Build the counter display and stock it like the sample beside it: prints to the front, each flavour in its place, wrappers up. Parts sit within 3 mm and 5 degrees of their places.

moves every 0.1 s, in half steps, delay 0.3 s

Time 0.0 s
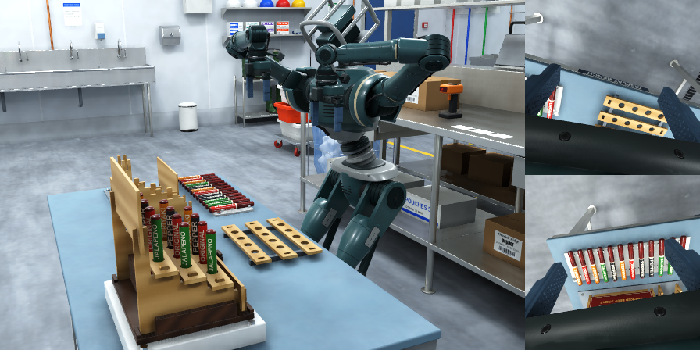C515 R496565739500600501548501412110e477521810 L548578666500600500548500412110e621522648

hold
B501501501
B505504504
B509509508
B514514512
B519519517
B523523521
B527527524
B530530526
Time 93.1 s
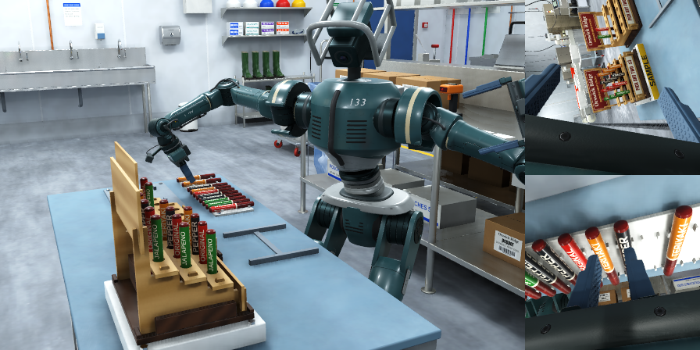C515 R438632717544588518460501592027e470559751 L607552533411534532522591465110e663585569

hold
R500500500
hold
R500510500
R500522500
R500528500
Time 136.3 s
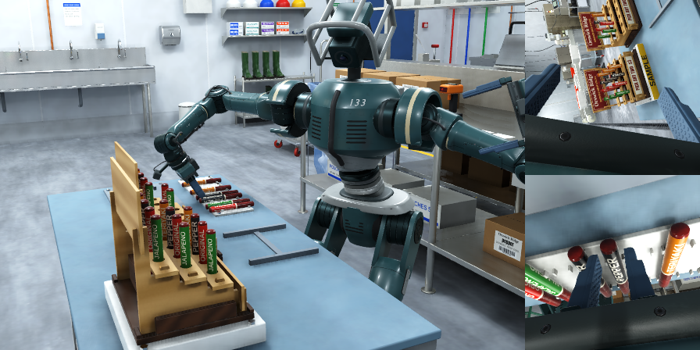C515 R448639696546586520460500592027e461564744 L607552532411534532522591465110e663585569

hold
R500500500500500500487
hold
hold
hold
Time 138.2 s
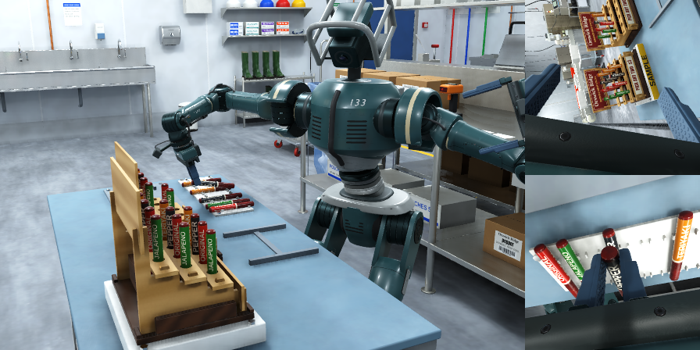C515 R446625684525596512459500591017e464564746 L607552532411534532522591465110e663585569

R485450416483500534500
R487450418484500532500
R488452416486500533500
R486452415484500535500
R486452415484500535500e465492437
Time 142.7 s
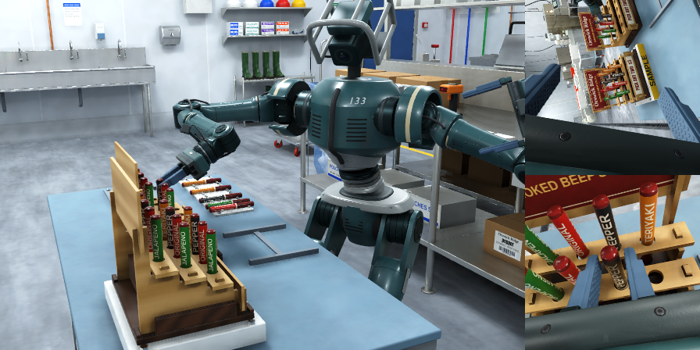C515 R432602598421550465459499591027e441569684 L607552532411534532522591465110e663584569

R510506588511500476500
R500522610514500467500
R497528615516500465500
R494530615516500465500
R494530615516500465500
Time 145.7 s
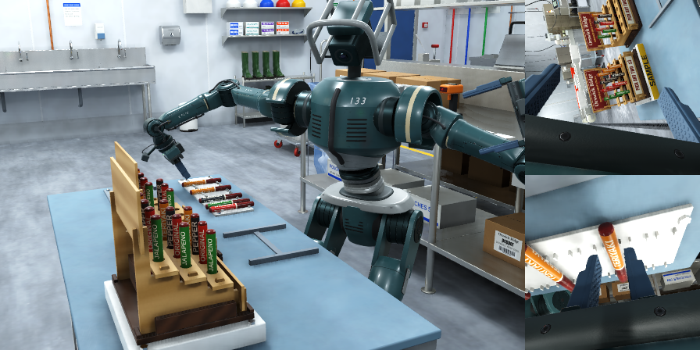C515 R431633736546586520460500592027e471560752 L607552532411534532522591465110e663584569

hold
R499500497
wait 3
R500510500
R500522500
R499528502
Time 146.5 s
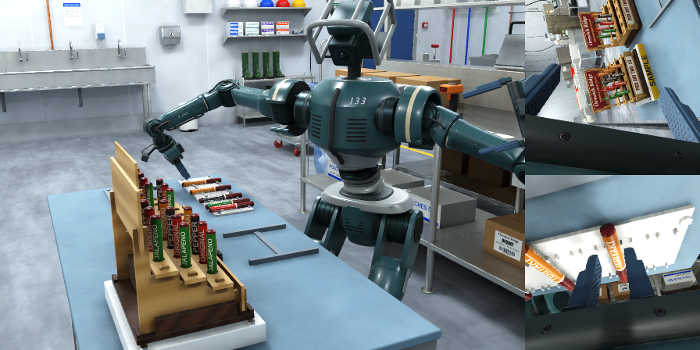C515 R431633736546586520460500592027e471560752 L607552532411534532522591465110e663584569

R499526502
R500524500e493508496
R500522500e497510498
hold
R500504500
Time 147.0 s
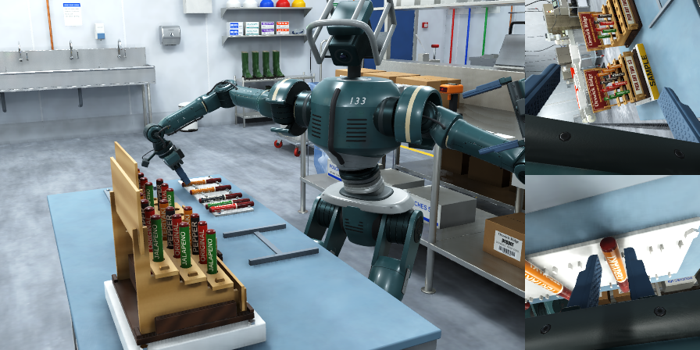C515 R431639736547586520460500592027e469560751 L607552532411534532522591465110e663584569

hold
hold
R500500500500500500487
hold
hold
hold
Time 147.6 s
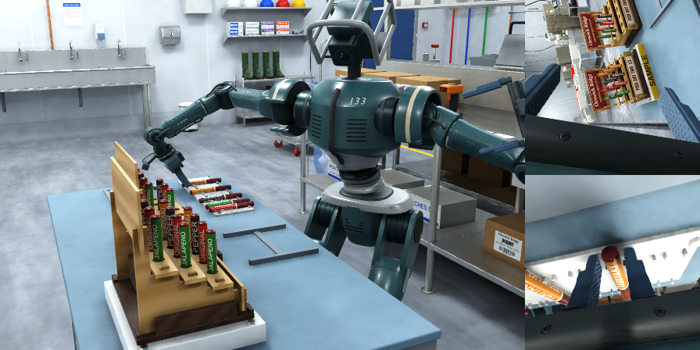C515 R431641736546586520460500592027e469562750 L607552532411534532522591465110e663584569

hold
R500500500500500500496
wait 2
R499478497499500502500
R499458490498498506500
R499444461495500516500
R498442430488500526500
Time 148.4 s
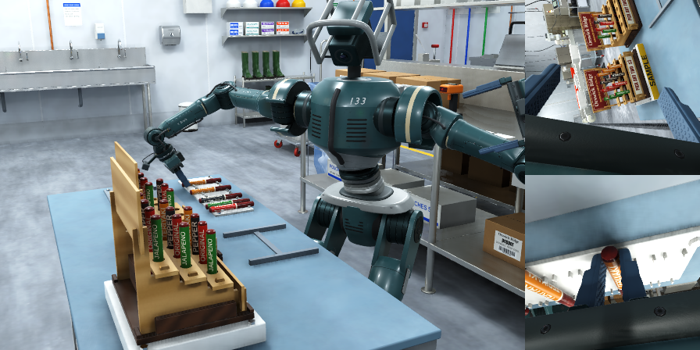C515 R431641736546586520460500592017e469562750 L607552532411534532522591465110e663584569

R498442408485500531500
R497444401484500532500e522510517
R498448396484500532500
R496450395484500532500
R498452396486500533500
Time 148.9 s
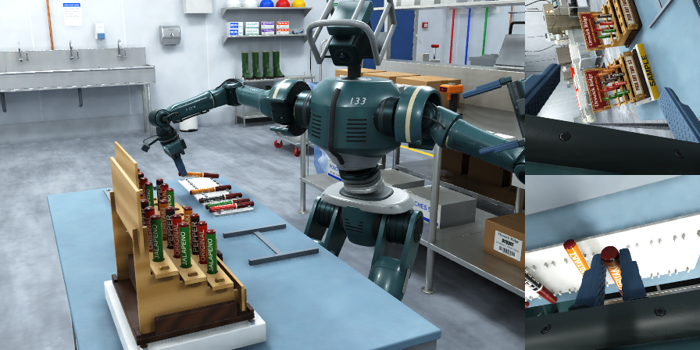C515 R430627720528595513459500591017e475560755 L607552532411534532522591465110e663584569

R497450394486500533500
R497450394484500532500
R496452392484500532500e470512480
R496452395484500532500e462512471
R497452394484500535500e455510463
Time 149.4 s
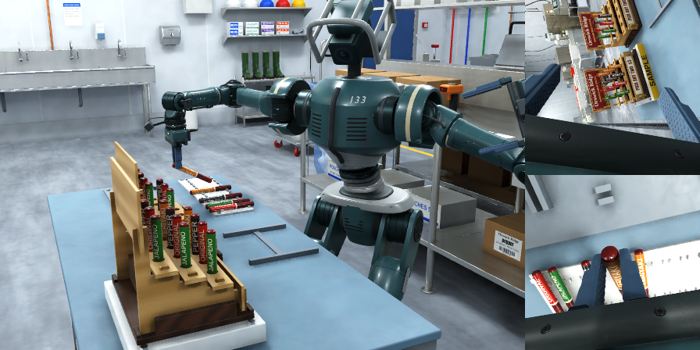C515 R429613693498600500459499591017e475562755 L607552532411534532522591465110e663584569

R497452394484500535500
R496452392483500534500
R496452392484500532500
R498452392486500533500
R498454392486500533500
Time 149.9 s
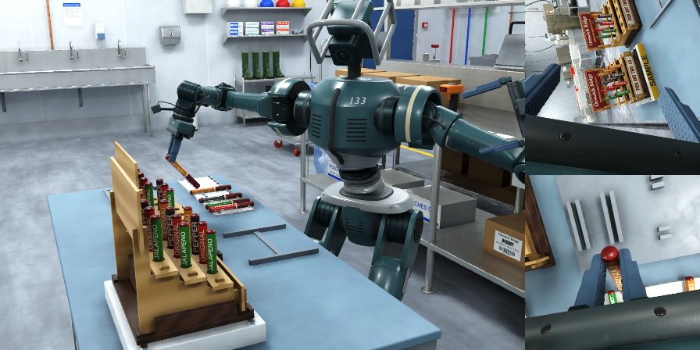C515 R428601665467593486459499591017e464564747 L607551532411534532522591465110e663584569

R498454392484498535500
R498456389484498535500
R500460390484500535500
R501466388484500532500
R500472393484500532500e476498397
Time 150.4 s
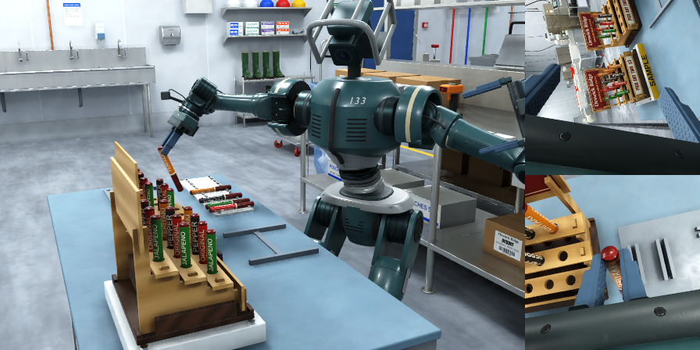C515 R427589637441576474459499591017e449563727 L607552532411534532522591465110e663584569

R499488413487500527500
R500504441490498522500
R501510472
R501506491497500505500
hold
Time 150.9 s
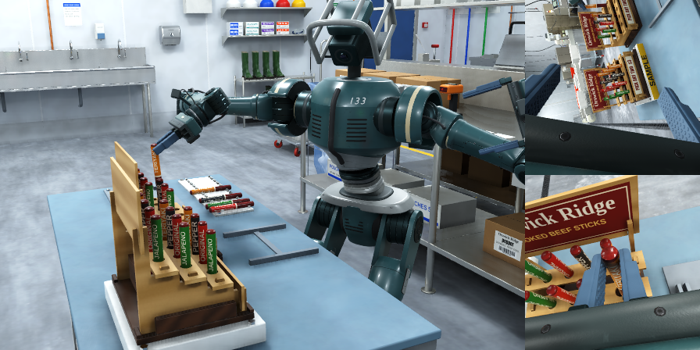C515 R427582611423554466459500591017e441563700 L607552532411534532522591465110e663584569

R500500500500500500500
R499500502
R499508502
R499520502
R499534502
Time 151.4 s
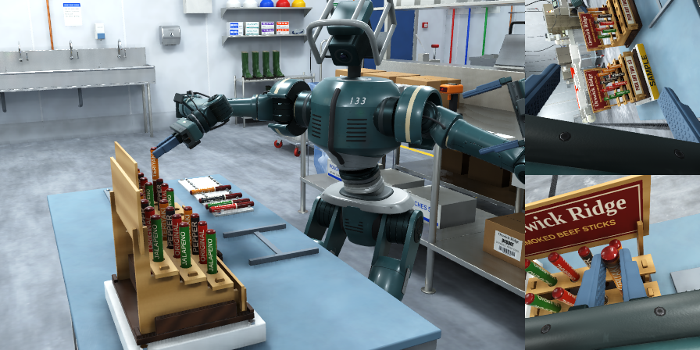C515 R427584609421550464459500591017e441564697 L607552532411534532522591465110e663584569

R499544502
R500550500
R500552500
R500548500
R500538500
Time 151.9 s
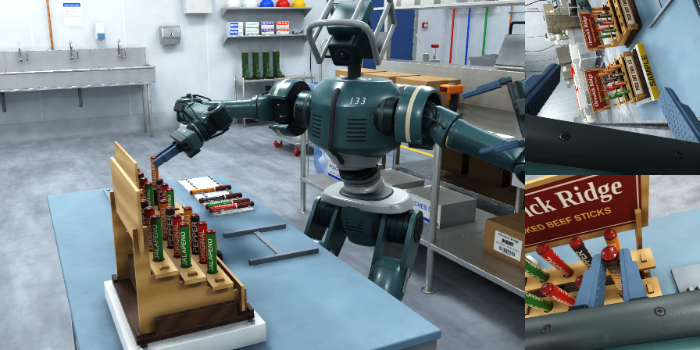C515 R427591609421550465459500591017e441567698 L607552532411534532522591465110e663584569

R500530500
R502522501
R500512500
R500504500
hold
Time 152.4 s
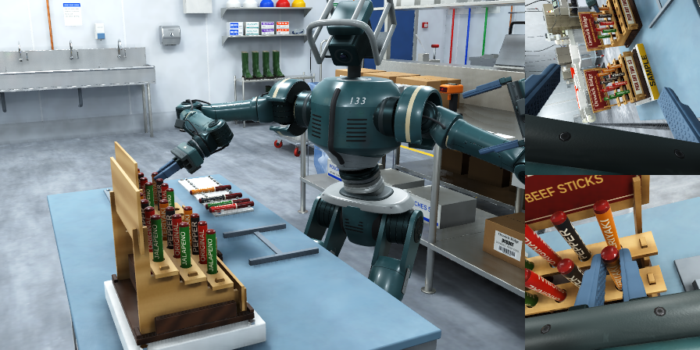C515 R427602609421550464459500591017e441571698 L607552532411534532522591465110e663584569

hold
R500502500500500500510
hold
hold
R500498500
hold
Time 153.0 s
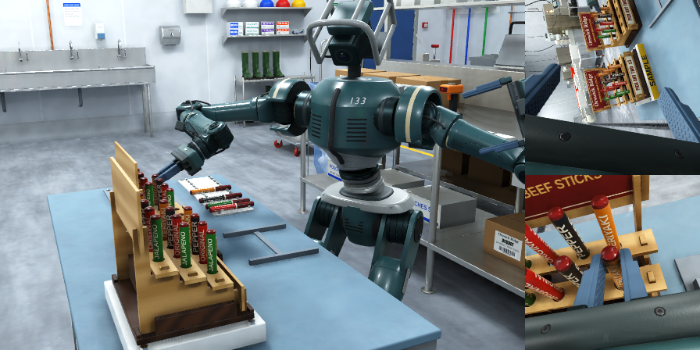C515 R427603609421550464459500591023e441572698 L607552532411534532522591465110e663584569

hold
hold
hold
hold
hold
